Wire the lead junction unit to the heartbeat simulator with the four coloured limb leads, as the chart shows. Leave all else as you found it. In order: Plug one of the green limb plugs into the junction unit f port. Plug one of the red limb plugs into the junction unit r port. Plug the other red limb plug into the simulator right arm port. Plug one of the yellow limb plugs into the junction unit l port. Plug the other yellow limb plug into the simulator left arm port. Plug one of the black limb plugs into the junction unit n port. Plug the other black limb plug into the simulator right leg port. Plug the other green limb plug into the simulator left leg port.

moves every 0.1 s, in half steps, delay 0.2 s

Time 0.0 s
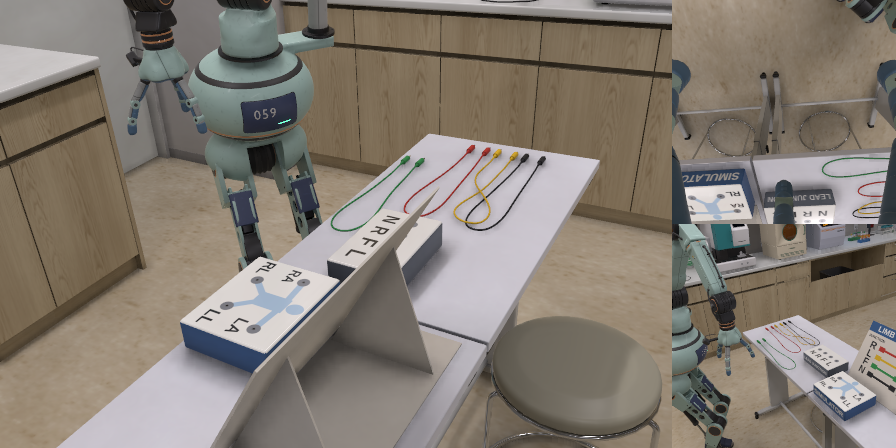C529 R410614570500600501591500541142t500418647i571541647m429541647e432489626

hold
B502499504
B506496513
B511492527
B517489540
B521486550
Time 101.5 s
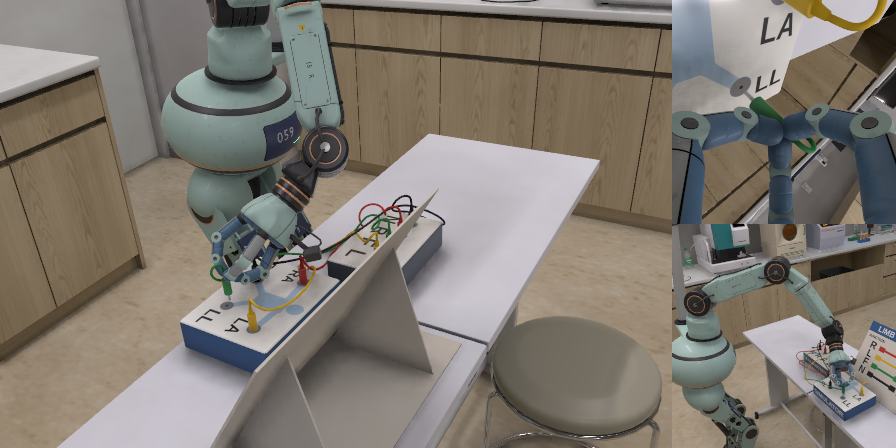C529 R447642466433560456451420466002t500490629i508502633m492501633e474538547

R494508501
R496508500
R498508501
R500506500
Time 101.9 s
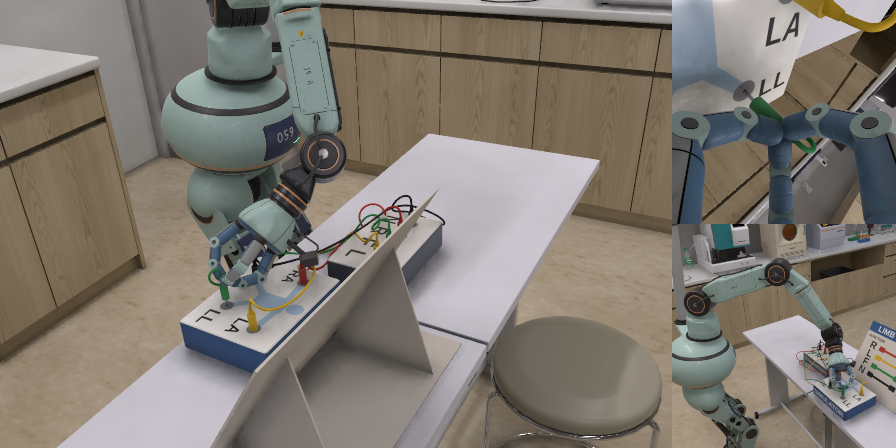C529 R445644466433559456451420467002t500490629i508502633m492501633e474539547

hold
hold
R500508500
R503514501
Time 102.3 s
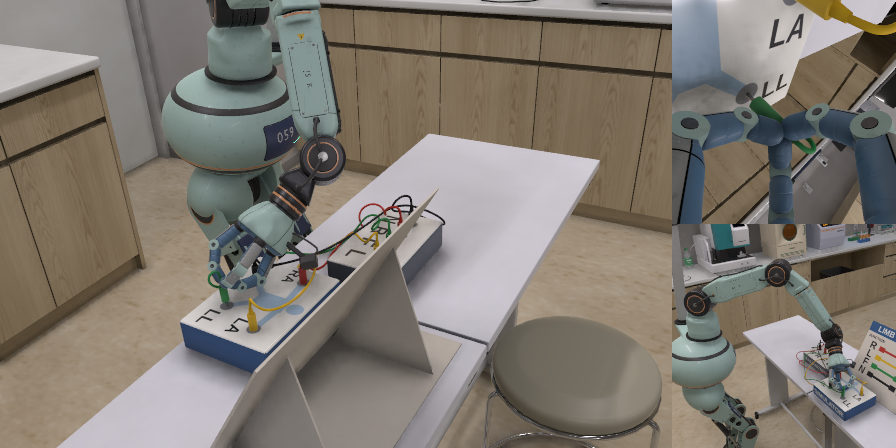C529 R445645466433559456451420467002t500491629i508502633m491501633e474540546

R503518501
R500518500m512496492
R501520502
R501522502
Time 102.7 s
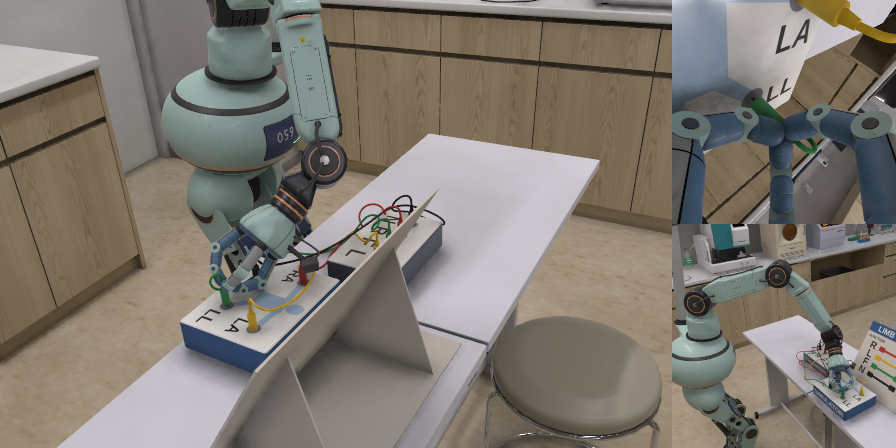C529 R446646466433559456451419467002t500491629i508503633m492502633e474541546

R500520500i488495492
hold
Rt500501500
hold
hold
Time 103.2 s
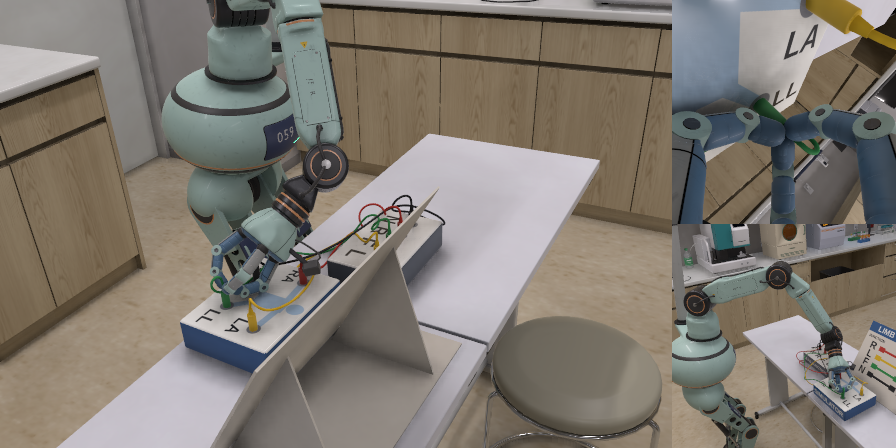C529 R446648466433559455451419467002t500492629i509505633m492504633e474543546

hold
hold
R499502498500500500500
hold
Ri488494492
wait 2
R500502500502500499500i489495492
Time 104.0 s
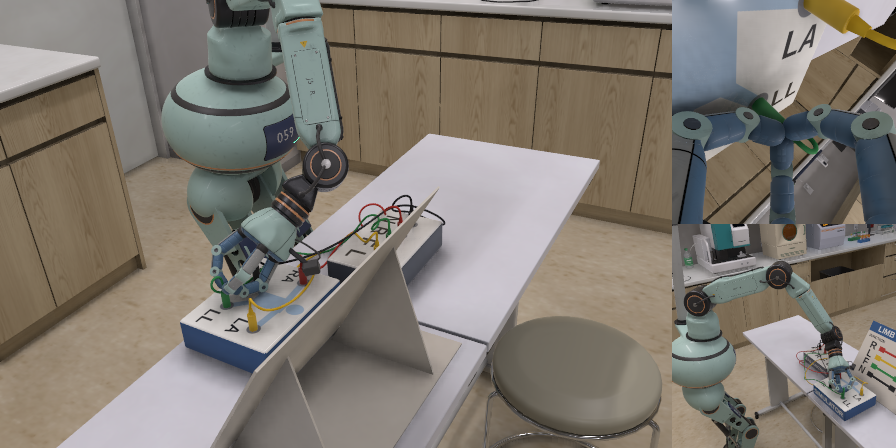C529 R446648466433559455451419467001t500492629i508503633m492503633e474542546

R497498499t500498501i494498495m506499495
R498494501502500499500t500493502i502503498m498504498
R503488503t500491503i507506499m493507499
R512478508t500492503i507507500m492507500
R520468515
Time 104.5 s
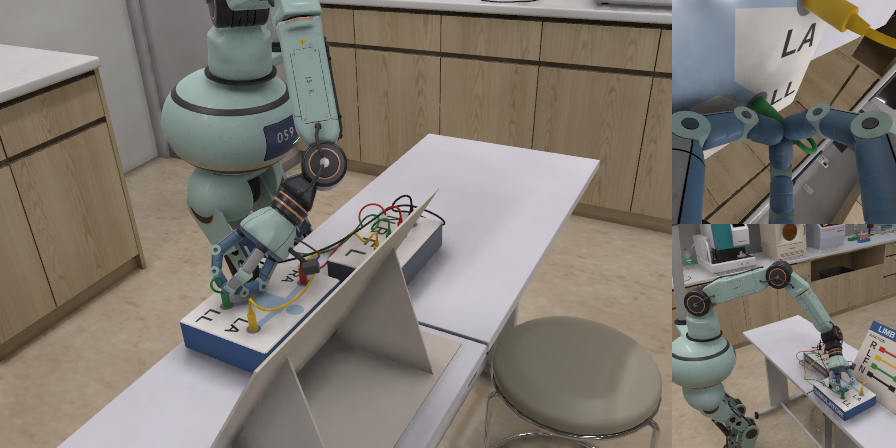C529 R446647466433560456451420466003t500489630i509502633m491502633e474541546

R528452522m497502501
R534440531498500501500t500495500i505503500m496503500
R533434544t500488501i510506500m490506500
R528432557
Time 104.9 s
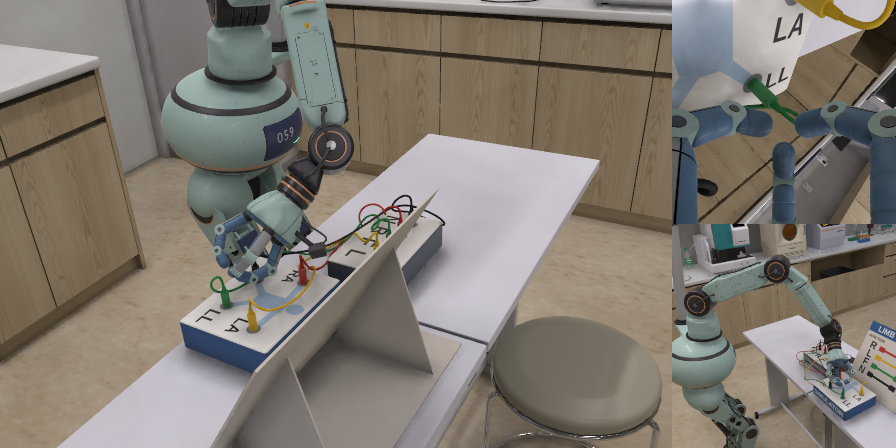C529 R450640469433560456451420466020t500482633i516509633m484509633e476535549

R521436570t500493500i507504500
R513444577t500498499
R513454582
R518462587
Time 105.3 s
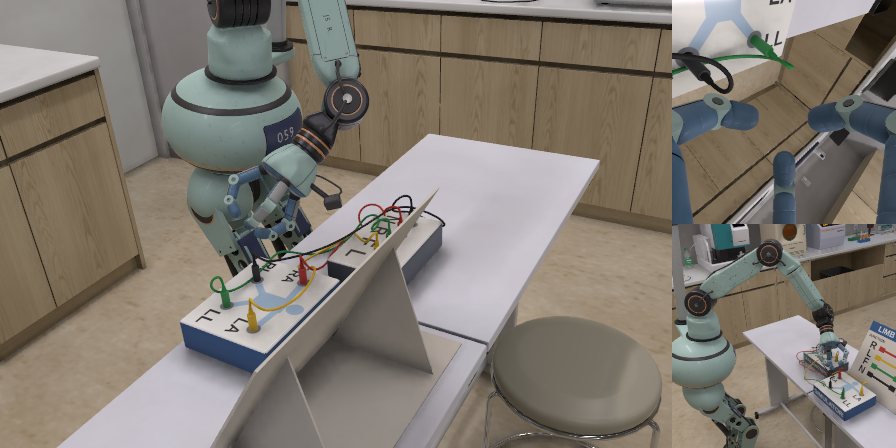C529 R456625482433559455451420467042t500470634i525514633m475514633e479519559

R520472588
R526480591
R529486592
R531490591
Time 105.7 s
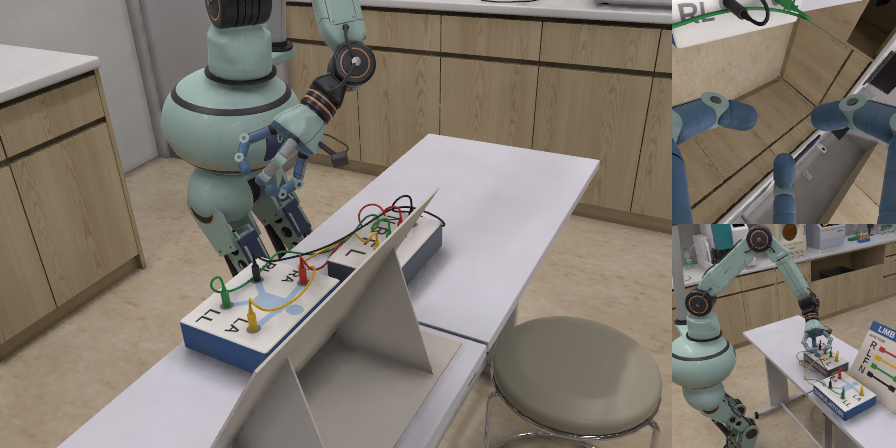C529 R460617500434559455451419467044t500470633i526515633m474515633e481506571

R532492593
R529494588
R525496574
R520496559
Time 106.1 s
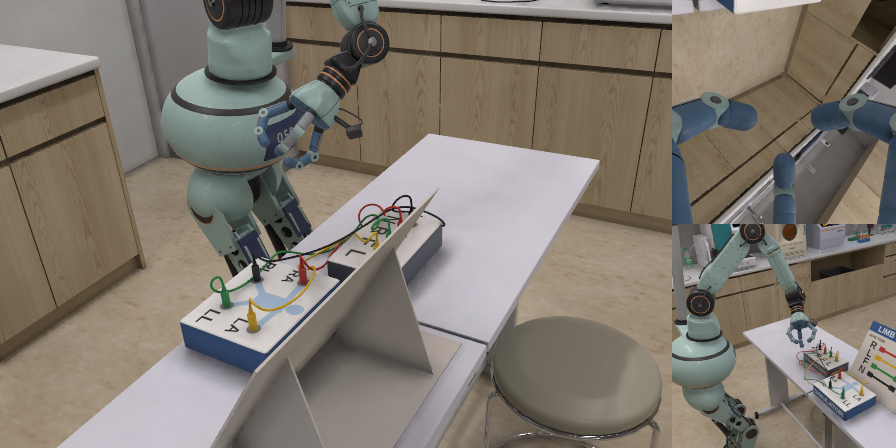C529 R466614521433559454451419467044t500470633i526515633m474515633e485500582

R511498534
hold
hold
hold
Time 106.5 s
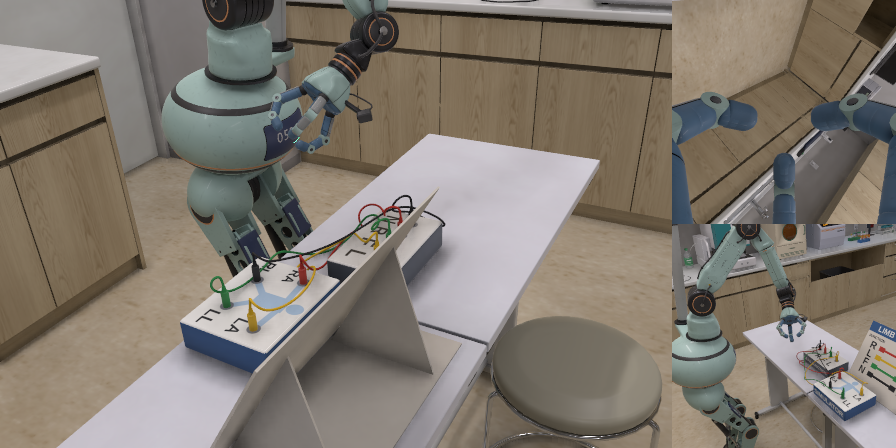C529 R470613534433559455451419467044t500470633i526515633m474515633e487497589

hold
hold
hold
hold
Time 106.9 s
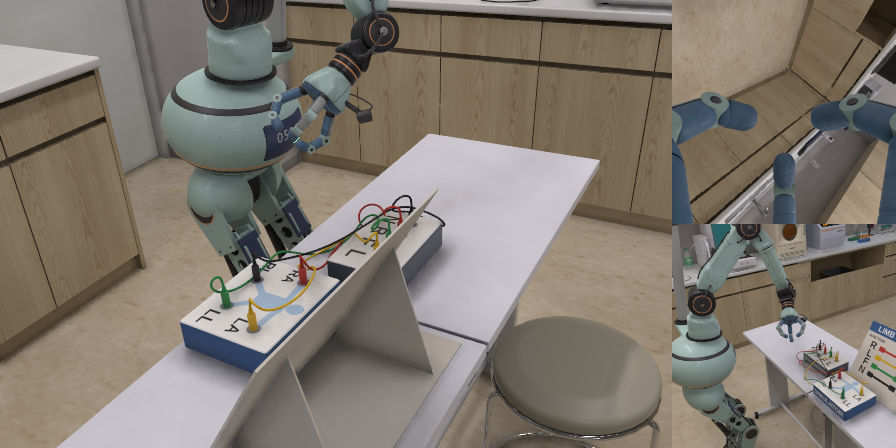C529 R470613534433559455451419467044t500470633i526515633m474515633e487497589

hold
hold
hold
hold
